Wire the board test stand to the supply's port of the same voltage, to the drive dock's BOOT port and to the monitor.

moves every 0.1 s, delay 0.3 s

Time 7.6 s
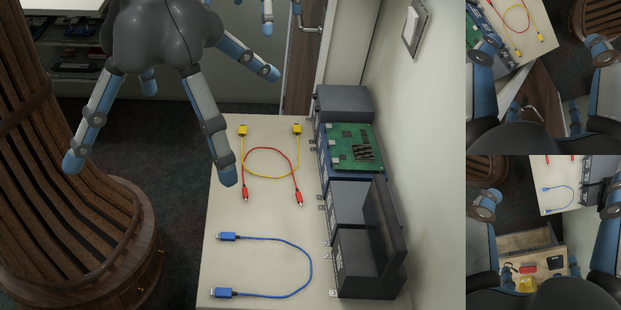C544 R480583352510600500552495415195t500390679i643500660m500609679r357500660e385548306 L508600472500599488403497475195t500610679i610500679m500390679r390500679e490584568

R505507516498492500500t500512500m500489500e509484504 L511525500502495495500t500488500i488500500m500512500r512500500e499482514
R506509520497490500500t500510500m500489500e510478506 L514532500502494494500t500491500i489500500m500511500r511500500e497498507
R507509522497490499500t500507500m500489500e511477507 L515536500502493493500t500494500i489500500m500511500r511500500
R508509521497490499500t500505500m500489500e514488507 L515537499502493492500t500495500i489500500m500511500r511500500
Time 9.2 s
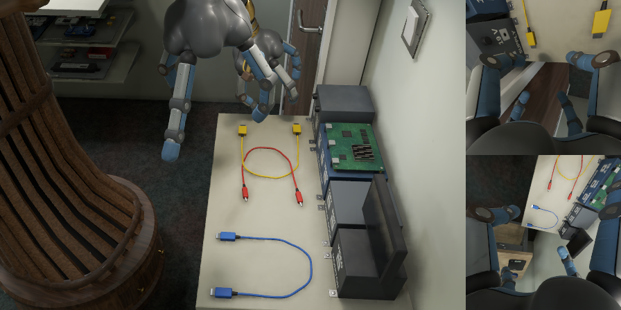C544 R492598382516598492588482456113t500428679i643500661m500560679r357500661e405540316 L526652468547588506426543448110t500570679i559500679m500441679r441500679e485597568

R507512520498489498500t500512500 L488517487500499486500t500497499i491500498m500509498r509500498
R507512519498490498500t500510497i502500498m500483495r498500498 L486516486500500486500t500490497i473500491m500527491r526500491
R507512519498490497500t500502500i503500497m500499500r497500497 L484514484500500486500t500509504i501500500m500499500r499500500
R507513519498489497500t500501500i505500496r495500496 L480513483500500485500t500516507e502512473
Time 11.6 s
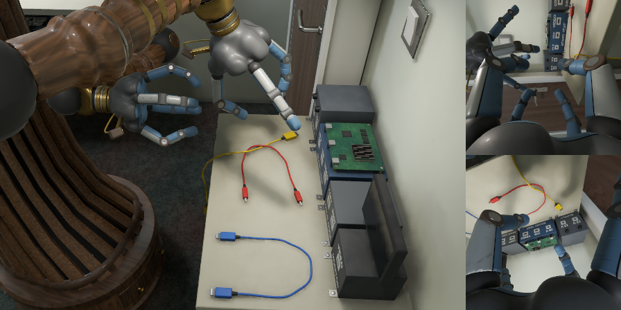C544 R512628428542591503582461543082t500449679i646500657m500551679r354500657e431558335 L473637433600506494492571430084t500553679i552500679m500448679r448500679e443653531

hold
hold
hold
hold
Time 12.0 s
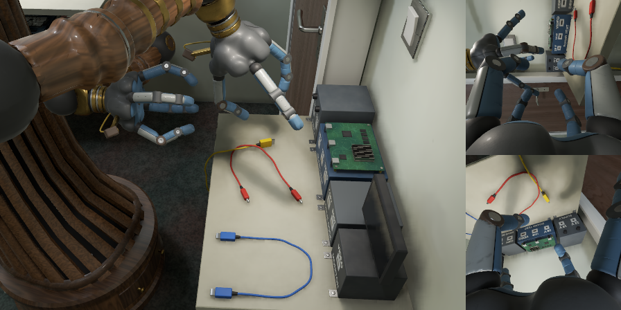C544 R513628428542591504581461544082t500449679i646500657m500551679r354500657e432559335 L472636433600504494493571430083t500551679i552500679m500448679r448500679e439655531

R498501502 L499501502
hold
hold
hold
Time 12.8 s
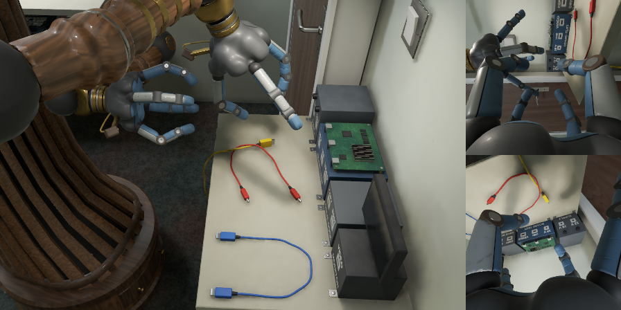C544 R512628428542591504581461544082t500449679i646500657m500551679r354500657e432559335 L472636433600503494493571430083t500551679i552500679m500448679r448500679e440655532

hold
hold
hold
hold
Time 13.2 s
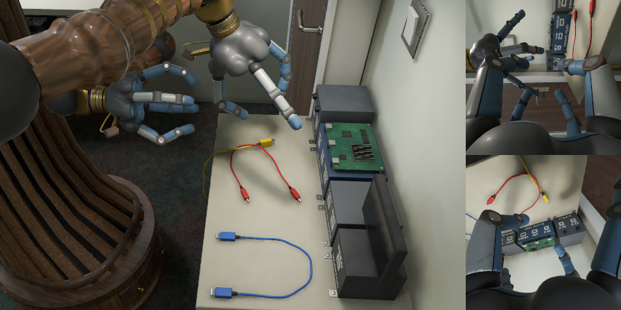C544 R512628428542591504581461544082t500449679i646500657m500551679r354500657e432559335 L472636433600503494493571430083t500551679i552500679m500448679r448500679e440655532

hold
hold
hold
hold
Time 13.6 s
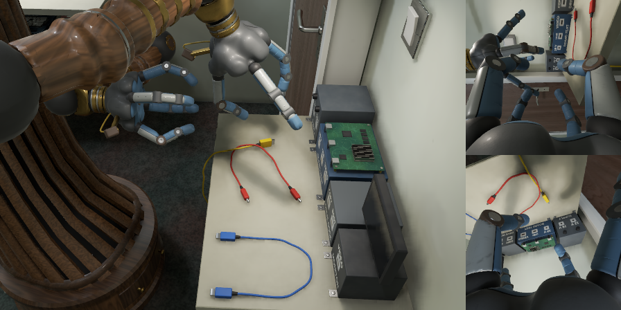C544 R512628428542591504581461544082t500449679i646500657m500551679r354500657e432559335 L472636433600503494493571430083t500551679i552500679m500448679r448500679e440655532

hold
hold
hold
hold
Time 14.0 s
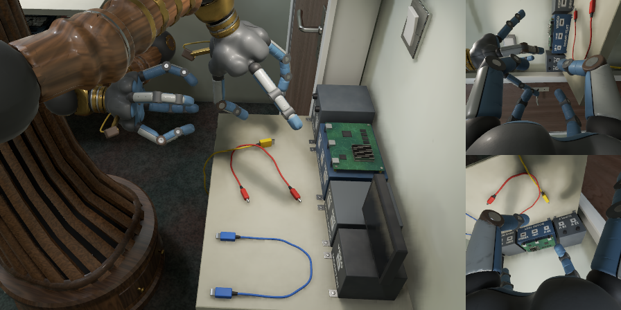C544 R512628428542591504581461544082t500449679i646500657m500551679r354500657e432559335 L472636433600503494493571430083t500551679i552500679m500448679r448500679e440655532

hold
hold
hold
hold
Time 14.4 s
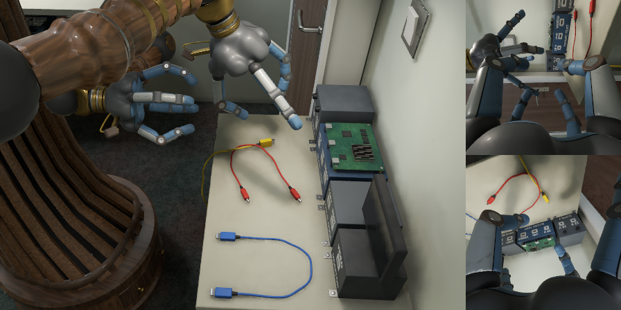C544 R512628428542591504581461544082t500449679i646500657m500551679r354500657e432559335 L472636433600503494493571430083t500551679i552500679m500448679r448500679e440655532

hold
hold
hold
hold
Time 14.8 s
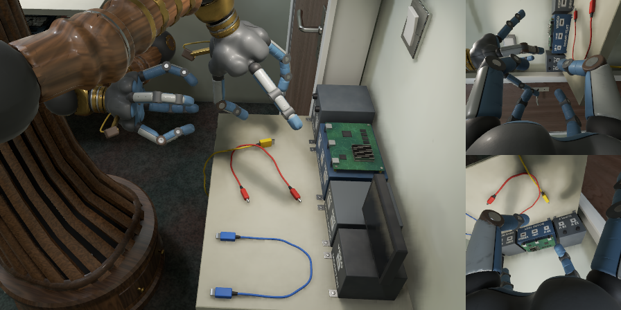C544 R512628428542591504581461544082t500449679i646500657m500551679r354500657e432559335 L472636433600503494493571430083t500551679i552500679m500448679r448500679e440655532

hold
hold
hold
hold
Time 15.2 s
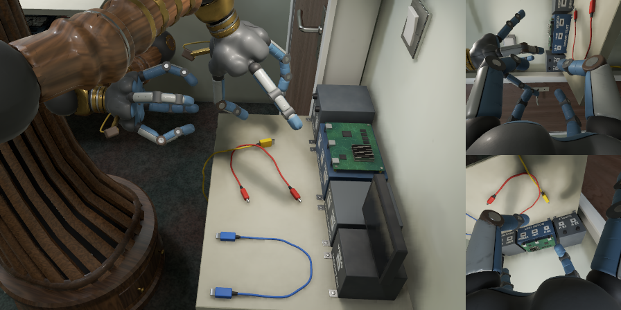C544 R512628428542591504581461544082t500449679i646500657m500551679r354500657e432559335 L472636433600503494493571430083t500551679i552500679m500448679r448500679e440655532

hold
hold
hold
hold
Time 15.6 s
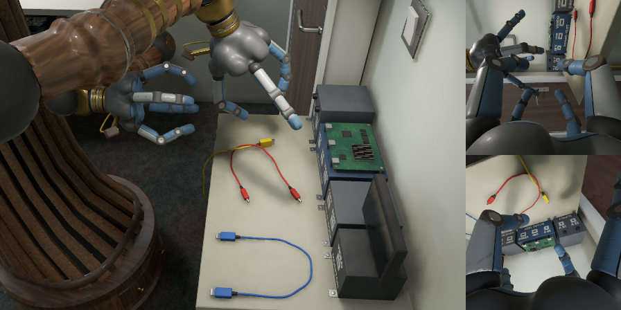C544 R512628428542591504581461544082t500449679i646500657m500551679r354500657e432559335 L472636433600503494493571430083t500551679i552500679m500448679r448500679e440655532

hold
hold
hold
hold
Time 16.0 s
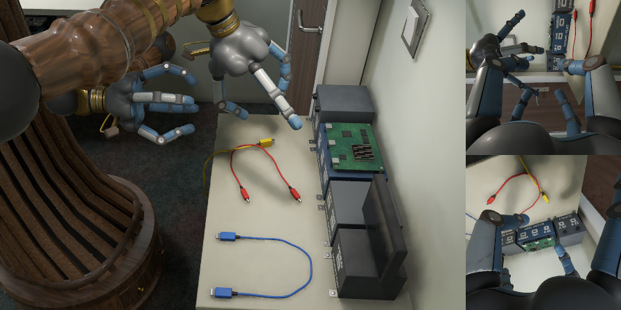C544 R512628428542591504581461544082t500449679i646500657m500551679r354500657e432559335 L472636433600503494493571430083t500551679i552500679m500448679r448500679e440655532

hold
hold
hold
hold
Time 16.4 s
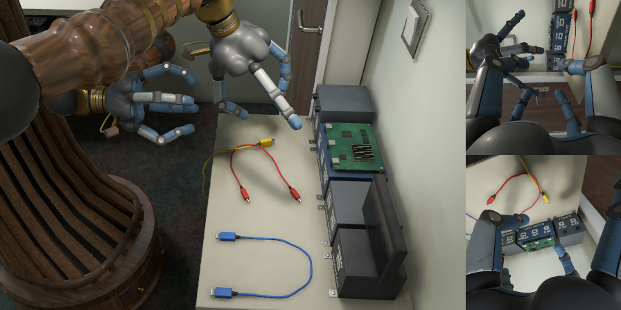C544 R512628428542591504581461544082t500449679i646500657m500551679r354500657e432559335 L472636433600503494493571430083t500551679i552500679m500448679r448500679e440655532

hold
hold
hold
hold
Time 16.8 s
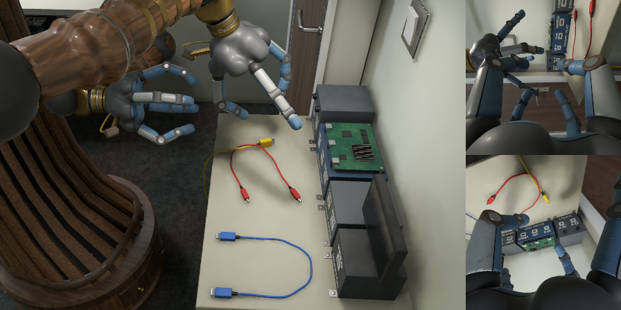C544 R512628428542591504581461544082t500449679i646500657m500551679r354500657e432559335 L472636433600503494493571430083t500551679i552500679m500448679r448500679e440655532

hold
hold
hold
hold
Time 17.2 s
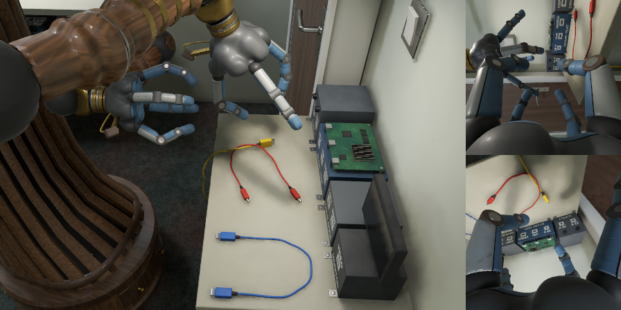C544 R512628428542591504581461544082t500449679i646500657m500551679r354500657e432559335 L472636433600503494493571430083t500551679i552500679m500448679r448500679e440655532

hold
hold
hold
hold
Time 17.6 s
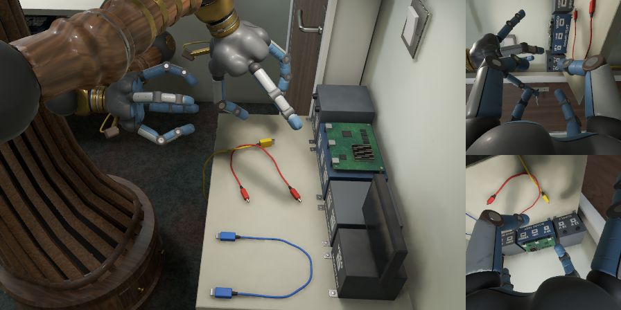C544 R512628428542591504581461544082t500449679i646500657m500551679r354500657e432559335 L472636433600503494493571430083t500551679i552500679m500448679r448500679e440655532

hold
hold
hold
hold
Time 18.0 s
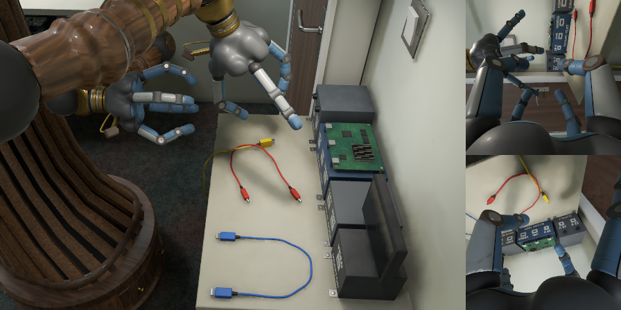C544 R512628428542591504581461544082t500449679i646500657m500551679r354500657e432559335 L472636433600503494493571430083t500551679i552500679m500448679r448500679e440655532

hold
hold
hold
hold
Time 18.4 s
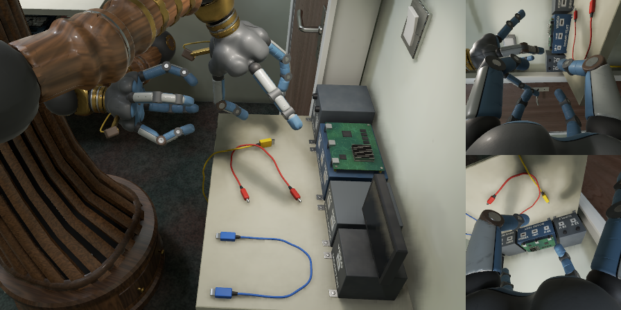C544 R512628428542591504581461544082t500449679i646500657m500551679r354500657e432559335 L472636433600503494493571430083t500551679i552500679m500448679r448500679e440655532

hold
hold
hold
hold
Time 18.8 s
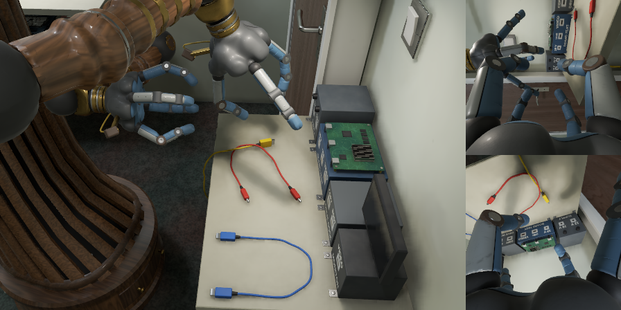C544 R512628428542591504581461544082t500449679i646500657m500551679r354500657e432559335 L472636433600503494493571430083t500551679i552500679m500448679r448500679e440655532

hold
hold
hold
hold
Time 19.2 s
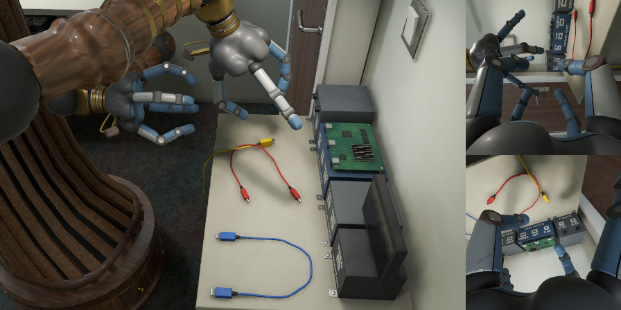C544 R512628428542591504581461544082t500449679i646500657m500551679r354500657e432559335 L472636433600503494493571430083t500551679i552500679m500448679r448500679e440655532

hold
hold
hold
hold
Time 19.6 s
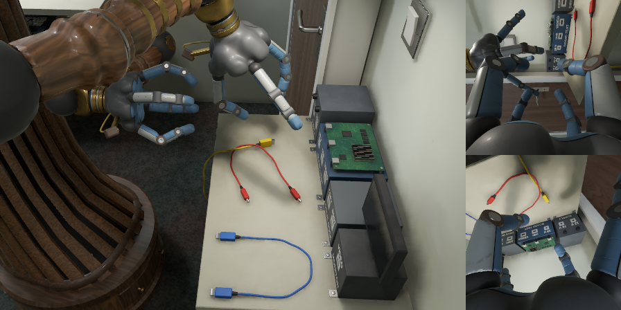C544 R512628428542591504581461544082t500449679i646500657m500551679r354500657e432559335 L472636433600503494493571430083t500551679i552500679m500448679r448500679e440655532

R500501501500500501500m500499500 Lt500499500
R504504503501501504500t500506500m500493497 L499501502t500494500i494500500m500506500r506500500e495502502
R509509505503502509500t500512492m500488489 L499501503t500488500i489500500m500511500r511500500e492504504
R515515507504504515500t500512490m500489490 L499500503t500488500i488500500m500512500r512500500e494502502
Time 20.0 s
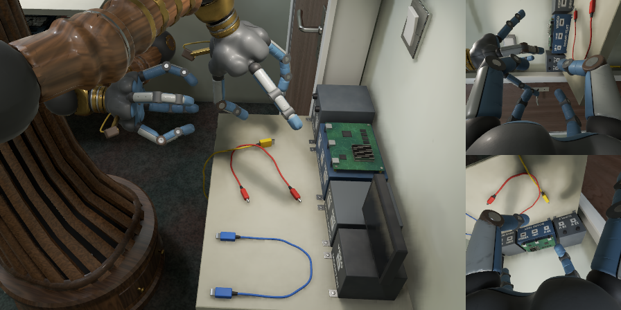C544 R512628428542591504581461544082t500449679i646500657m500551679r354500657e432559335 L472636433600503494493571430083t500551679i552500679m500448679r448500679e440655532

R519519508506505519500t500510488m500490488 Lt500489500i488500500m500512500r512500500
R518522508507505520500t500511491m500488493 Lt500495500i495500500m500505500r505500500
R515526507507505520500t500510495m500489496 Lt500496500i495500500m500505500r505500500
R511529505507504517500m500490499 Lt500495498i494500498m500506498r506500498
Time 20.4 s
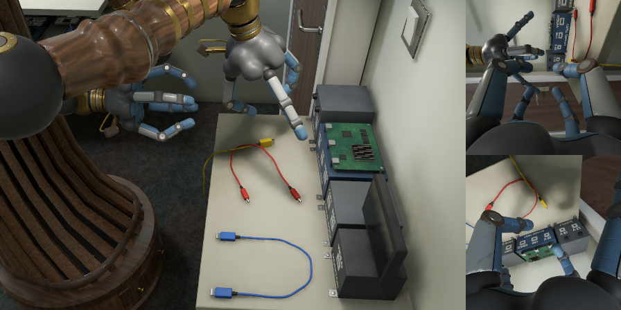C544 R517633431525596508589474538057t500461670i646500657m500538669r354500657e436561340 L472636434600503494493571430060t500539679i541500679m500459679r459500679e437656533

R507530503506503513500m500494499 Lt500486494i480500491m500520491r520500491
R502524501503502507500t500502499m500495499e505514513 Lt500498499i496500499m500504499r504500499
R499514500t500503500e502505505 Lt500505502i505500503m500495503r495500503
R499505500t500504500
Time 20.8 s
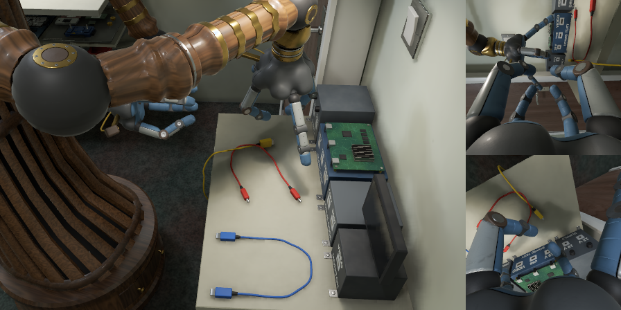C544 R523645433497598518595497530033t500472663i646500657m500525664r354500657e444570353 L472636434600504494493571430044t500531678i533500678m500467678r467500678e437656533

Rt500501500
Rt500505497i497500503m500493496r503500503
Rt500502500i501500500m500500501r499500500
R499501500t500504498i498500502m500495497r502500502
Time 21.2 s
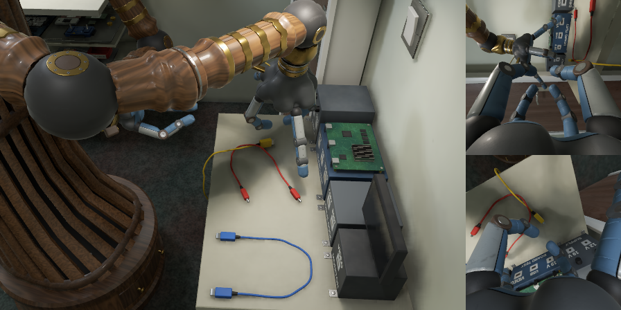C544 R523651433494598520596500529026t500476663i646500657m500522663r354500657e445575356 L472636434600503494493571430046t500533678i533500678m500467679r467500678e437656533

R500506500t500500501i501500499m500503502r499500499
R500512501
R500517501
R500519500
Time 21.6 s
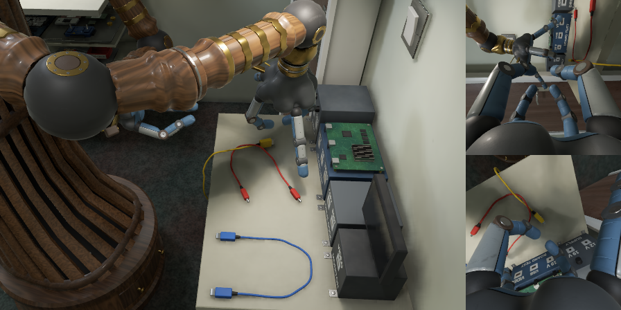C544 R523651433494598520596500529019t500480661i645500659m500518661r355500659e445575356 L472636434600503494493571430047t500533678i533500679m500467679r467500679e437656533

R500516500
R499513500
R498512500e502501503
R498510500e501501502
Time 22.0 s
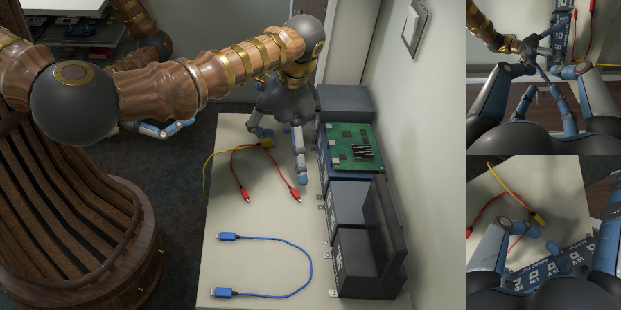C544 R524658433494598520596500529022t500479662i645500659m500521663r355500659e445579357 L472636434600503494493571430047t500533678i533500679m500467679r467500679e437656533

R497505499
R492503497
R485501493
R479500491
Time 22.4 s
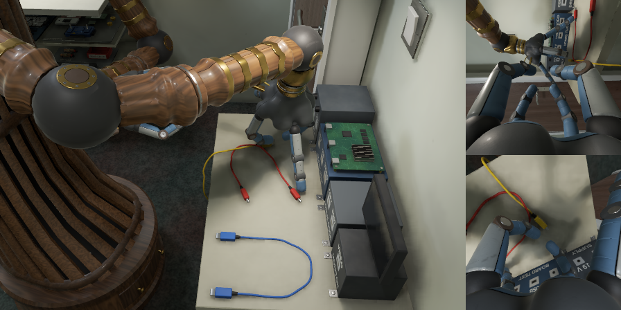C544 R523663433494598520596500529022t500479663i645500659m500521663r355500659e445580358 L472636434600503494493571430047t500533678i533500679m500467679r467500679e437656533

R480500493
R485499496
R493494499
R500487498
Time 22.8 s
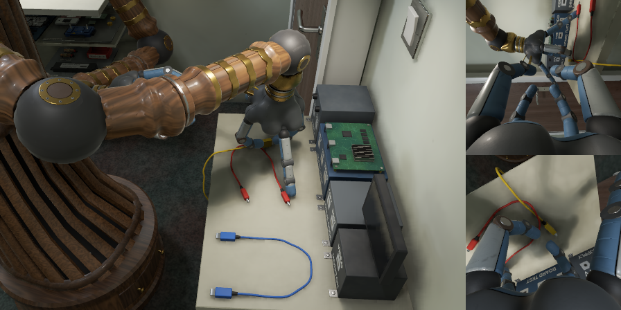C544 R517663430495598520596499529022t500479663i645500659m500521663r355500659e441581352 L472636434600503494493571430047t500533678i533500679m500467679r467500679e437656533

R504478488499502500500e501484495
R506474475497503499500e499478490
R506482464495505499500e495482487
R506493458494507499500e493488487
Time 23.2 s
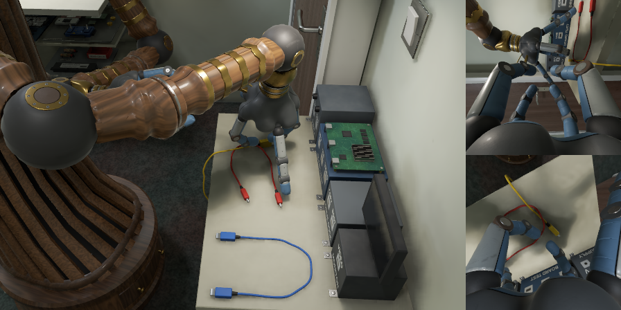C544 R515659429494598520596500529022t500479663i645500659m500521663r355500659e439581349 L472636434600503494493571430047t500533678i533500679m500467679r467500679e437656533

R507498456493508499500e492490488
R507499456492508499500e493491490
R506501456492508499500e494491491
R506502460492507499500e496493494
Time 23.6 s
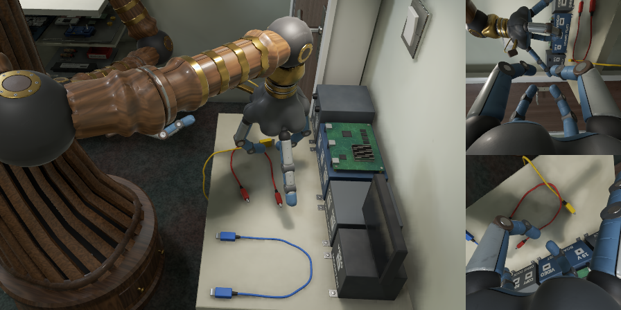C544 R518652411498599512598500520022t500479663i645500659m500521663r355500659e436573342 L472636434600503494493571430047t500533678i533500679m500467679r467500679e437656533

R504504474494505499500e499496498
R501507491e501499501
R500505499
hold
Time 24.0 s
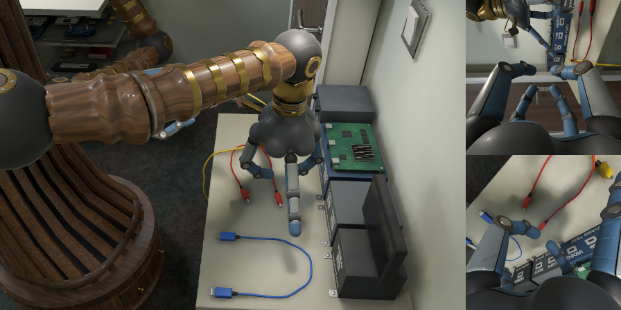C544 R521653392500600501600500509022t500479663i645500659m500521663r355500659e433569338 L472636434600503494493571430047t500533678i533500679m500467679r467500679e437656533

hold
R499508501499499500500
R500517500499497500500
R500523500500495500500
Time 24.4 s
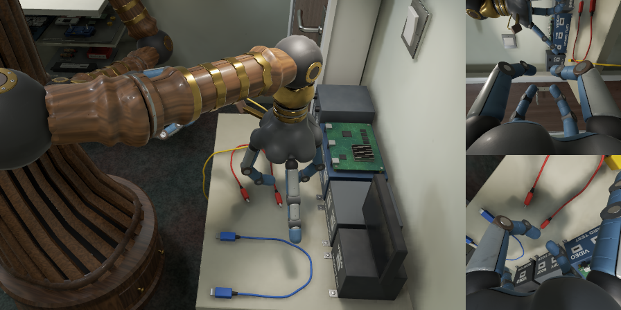C544 R521654391500600500600500508022t500479663i645500659m500521663r355500659e433569338 L472636434600503494493571430047t500533678i533500679m500467679r467500679e437656533

R500524499500495500500
R500521500500497499500
R500517501e502507504
R499512500
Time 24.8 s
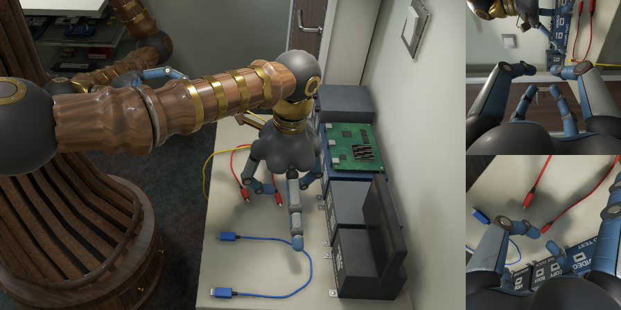C544 R521662391499600500599501513022t500479663i645500659m500521663r355500659e433573339 L472636434600503494493571430047t500533678i533500679m500467679r467500679e437656533

R499509500
R499507500
R499506501t500502500m500497500
Rt500505500m500495500
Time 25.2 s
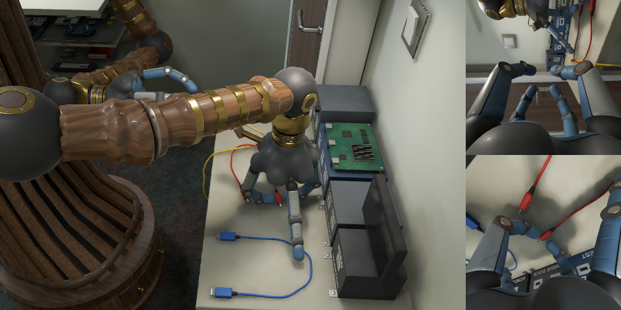C544 R522669391500600500599500515022t500479663i645500659m500521663r355500659e433577340 L472636434600503494493571430047t500533678i533500679m500467679r467500679e437656533

hold
Rt500504501m500496501
Rt500504501m500496501
Rt500504501m500496501
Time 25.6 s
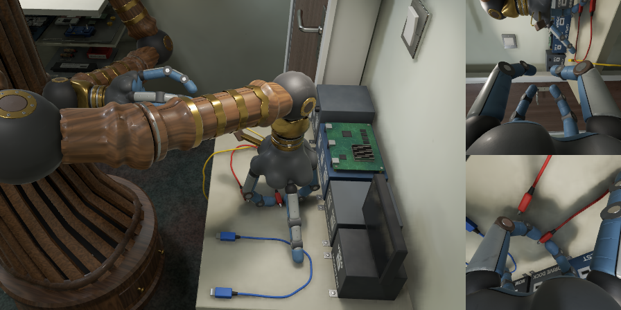C544 R522670391500600500599500515015t500482662i645500659m500517662r355500659e433578340 L472636434600503494493571430047t500533678i533500679m500467679r467500679e437656533

Rt500502499i501500499m500497498r499500499
Rt500507495i498500502m500489492r502500502
Rt500512491i494500505m500482486r506500505
Rt500512491i490500508m500480485r509500507
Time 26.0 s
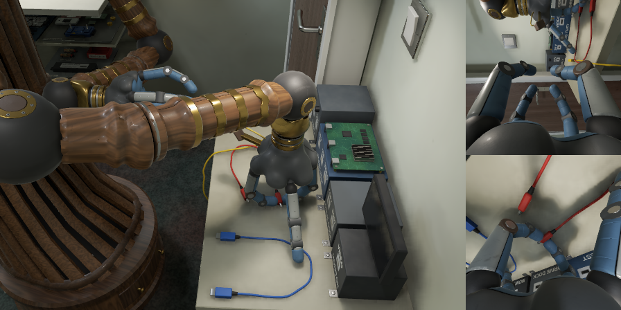C544 R522670391501600500599499515008t500486663i645500659m500514663r355500659e433578340 L472636434600503494493571430047t500533678i533500679m500467679r467500679e437656533

Rr509500507
Ri492500506r508500506
Ri492500506r507500505
Rt500512491r507500505
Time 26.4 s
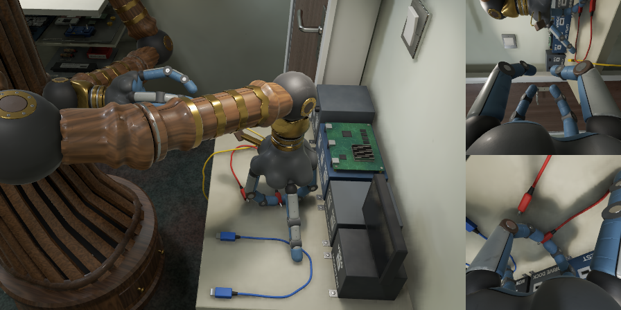C544 R522670391500600500599500515006t500488662i643500660m500513662r361500664e433578340 L472636434600503494493571430047t500533678i533500679m500467679r467500679e437656533

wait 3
R499500501
R499496501
R499488501i492500506r504500503
R498478502i492500506
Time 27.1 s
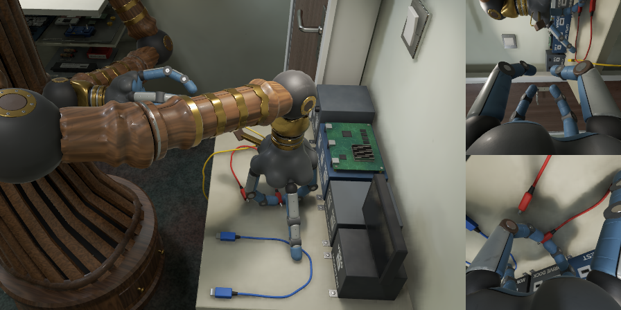C544 R522670390501600500599499515005t500488662i643500660m500513662r365500667e433578340 L472636434600503494493571430047t500533678i533500679m500467679r467500679e437656533

R497464504i492500505e501479496
R495455507i492500505e502473496
R491457514500497501500i492500505e502477498
R487466520500493501500i492500505e504482501
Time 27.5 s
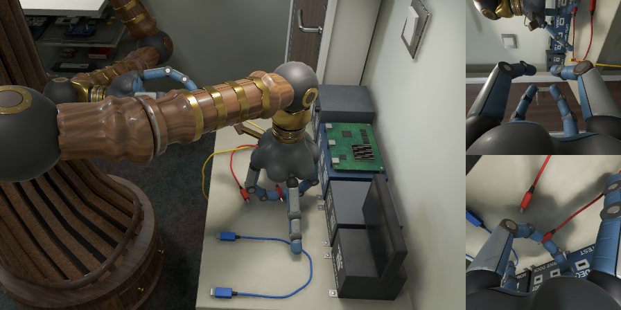C544 R522664391500600500599500515005t500488662i634500667m500513662r372500672e433575339 L472636434600503494493571430047t500533678i533500679m500467679r467500679e437656533

R487478521500486500500i492500504e504487502
R487489520500480501500e502494502
R488496520500477501500e503499504
R489499521500476500500i497500501e505498505
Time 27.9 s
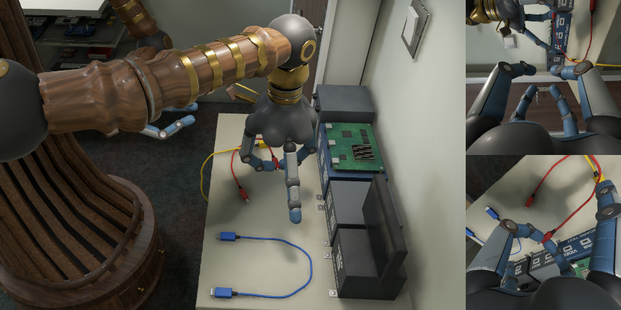C544 R518646396501600500598499520005t500488662i624500673m500513662r371500671e433565337 L472636434600503494493571430047t500533678i533500679m500467679r467500679e437656533

R491501522500477500500e507497507
R494501523500477501500
R496501523500477501500
R498502523500477501500
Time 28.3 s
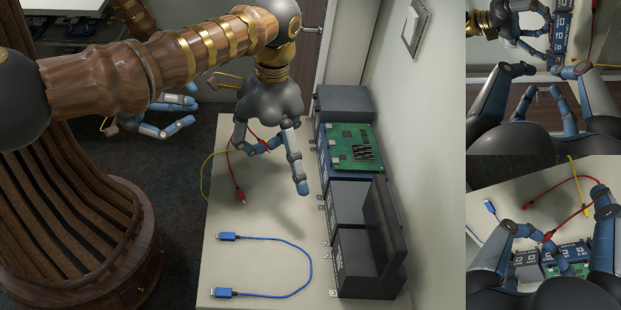C544 R513643405501600500586500551005t500488662i618500676m500513662r371500671e434562338 L472636434600503494493571430047t500533678i533500679m500467679r467500679e437655533

R500502523500477500500e511499514
R501503523501477500500e511500515
R502503522500477500500e510500514
R503503522500477499500e512501517
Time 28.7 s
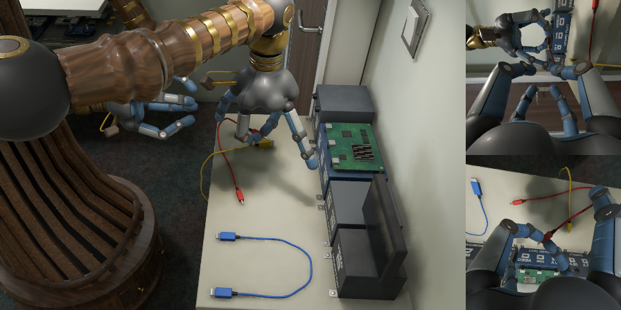C544 R512643415500600499562501579005t500488662i616500677m500513662r371500671e438563343 L472636434600503494493571430047t500533678i533500679m500467679r467500679e437656533

R504503522500477500500e511501517 Le495502500
R505503521500479500500e511500517 Le491503502
R503503514500485499500
R501501507500492499500
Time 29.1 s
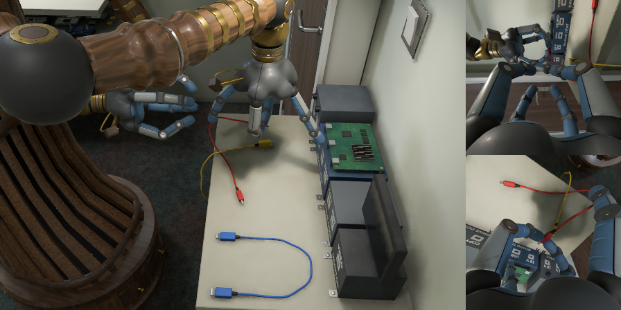C544 R513645425500600500530500596005t500488662i616500677m500513662r371500671e443563349 L472636434600503494493571430047t500533678i533500679m500467679r467500679e437656533

R500501503
hold
hold
R499500500
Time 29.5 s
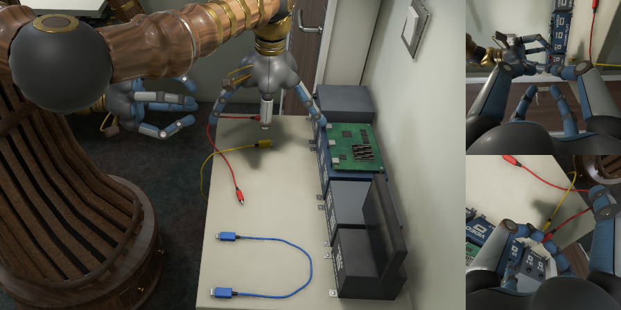C544 R515646431500600500506500600005t500488662i616500677m500513662r371500671e446563354 L472636434600503494493571430047t500533678i533500679m500467679r467500679e435657534

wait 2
L510500501502500500500e494502504
L521500501505500501500e488505509
L528500501506501501500e484506510
L531500501507502501500e490503509
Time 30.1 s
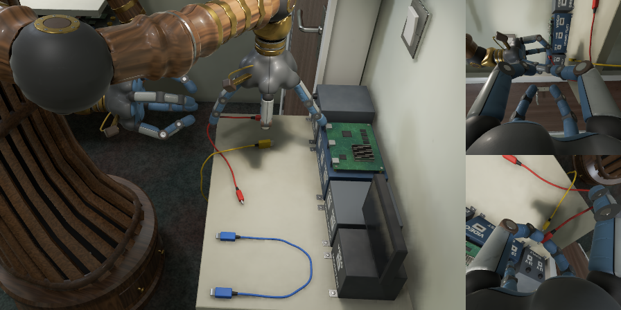C544 R515646431500600500506500600005t500488662i616500677m500513662r371500671e446563354 L472636434600503494493571430047t500533678i533500679m500467679r467500679e435657534

L533500501506501501500
L533501499503501501500t500498500i497500500m500503500r503500500
L534501499t500501500i492500500m500508500r508500500
L533503499t500499500i498500499m500502499r502500499
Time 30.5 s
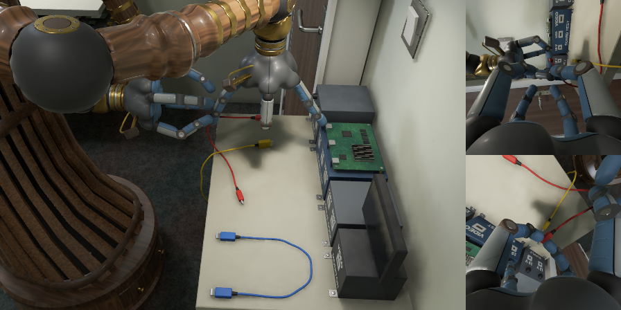C544 R515646431500600500506500600005t500488662i616500677m500513662r371500671e446563354 L484636434600505494492577436047t500533678i533500679m500467679r467500679e430659537

L527511499t500495498i494500497m500506497r506500497
L521518499t500495500i496500500m500504500r504500500
L512518500t500492501i498500501m500502501r502500501
L504514500t500498501i498500501m500502501r502500501
